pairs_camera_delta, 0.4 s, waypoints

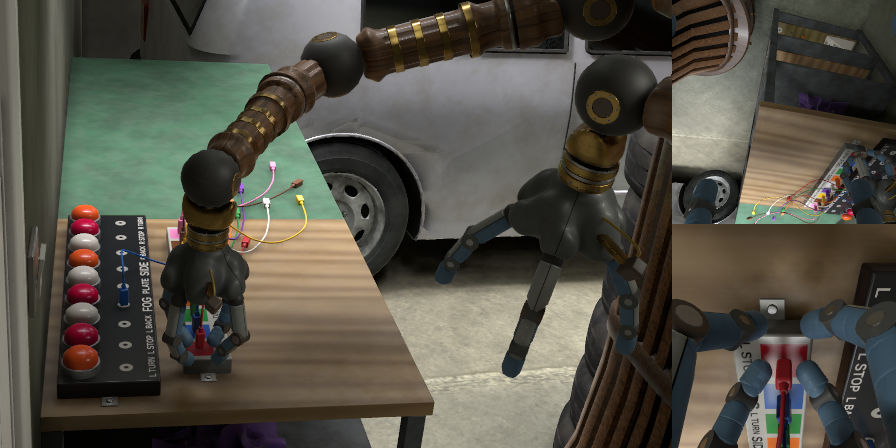R -204 185 1562, -11 88 46, -83 -34 44, 42, tips 0 -31 179, 31 0 179, -2 30 178, -30 1 178. L 231 96 1199, -18 80 57, -36 49 -79, 195, tips 0 110 179, 110 0 179, 0 -110 179, -110 0 179. Base. Camera 885, 10 -90 -42

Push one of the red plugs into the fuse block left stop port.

R: position x=-1 y=-15 z=+0 rotation rx=-2.3 ry=+0.0 rz=-0.5 grip=-12 thumb thumb_x=+0 thumb_y=+8 thumb_z=+0 index index_x=-8 index_y=+0 index_z=+0 middle middle_x=+2 middle_y=-7 middle_z=+1 ring ring_x=+7 ring_y=-1 ring_z=+1 | L: position x=+0 y=+0 z=+0 | base forward=+0 left=+0 turn_left=+0.0
